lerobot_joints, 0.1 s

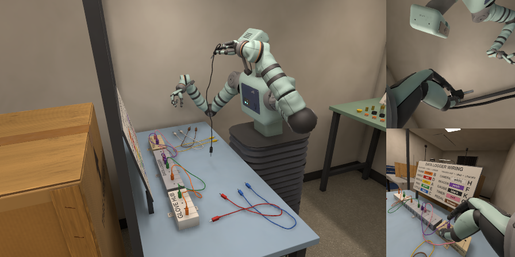R joints 26 33 23 123 112 -113 61, 441 -242 1058, 1 64 -77, 95 24 21, 14, tips 13 21 105, 13 58 105, 6 36 63. L joints 59 82 9 126 140 -43 -52, 339 141 1402, 77 -62 -16, 53 76 -38, 3, tips 14 -28 104, 14 -50 105, 5 -38 52. Torso joints 248. Base. Camera 760 1171 1535, -25 -88 -40, -95 29 -5
{"right_j1.pos": 25.6, "right_j2.pos": 32.6, "right_j3.pos": 23.3, "right_j4.pos": 123.4, "right_j5.pos": 111.9, "right_j6.pos": -112.8, "right_j7.pos": 60.9, "right_grip.pos": 17, "right_thumb_x.pos": 12.7, "right_thumb_y.pos": 20.9, "right_thumb_z.pos": 104.7, "right_index_x.pos": 13.1, "right_index_y.pos": 58.2, "right_index_z.pos": 105.2, "right_middle_x.pos": 5.6, "right_middle_y.pos": 36.4, "right_middle_z.pos": 62.6, "left_j1.pos": 58.9, "left_j2.pos": 82.2, "left_j3.pos": 9.2, "left_j4.pos": 126.0, "left_j5.pos": 140.2, "left_j6.pos": -42.7, "left_j7.pos": -52.0, "left_grip.pos": 3, "left_thumb_x.pos": 13.5, "left_thumb_y.pos": -28.5, "left_thumb_z.pos": 103.9, "left_index_x.pos": 13.8, "left_index_y.pos": -49.8, "left_index_z.pos": 104.7, "left_middle_x.pos": 5.4, "left_middle_y.pos": -37.8, "left_middle_z.pos": 52.5, "t1.pos": 247.7, "forward.pos": 0.0, "left.pos": 0.0, "turn_left.pos": 0.0}

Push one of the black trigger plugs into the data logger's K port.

{"right_j1.pos": 25.6, "right_j2.pos": 32.5, "right_j3.pos": 23.3, "right_j4.pos": 123.4, "right_j5.pos": 112.0, "right_j6.pos": -112.8, "right_j7.pos": 60.9, "right_grip.pos": 17, "right_thumb_x.pos": 12.7, "right_thumb_y.pos": 20.9, "right_thumb_z.pos": 104.7, "right_index_x.pos": 13.1, "right_index_y.pos": 57.9, "right_index_z.pos": 105.5, "right_middle_x.pos": 5.6, "right_middle_y.pos": 36.5, "right_middle_z.pos": 62.7, "left_j1.pos": 64.1, "left_j2.pos": 78.5, "left_j3.pos": 1.6, "left_j4.pos": 125.8, "left_j5.pos": 142.7, "left_j6.pos": -48.5, "left_j7.pos": -54.7, "left_grip.pos": 0, "left_thumb_x.pos": 15.5, "left_thumb_y.pos": -51.4, "left_thumb_z.pos": 94.0, "left_index_x.pos": 17.3, "left_index_y.pos": -29.4, "left_index_z.pos": 95.2, "left_middle_x.pos": 5.4, "left_middle_y.pos": -37.8, "left_middle_z.pos": 52.4, "t1.pos": 247.7, "forward.pos": 0.0, "left.pos": 0.0, "turn_left.pos": 0.0}
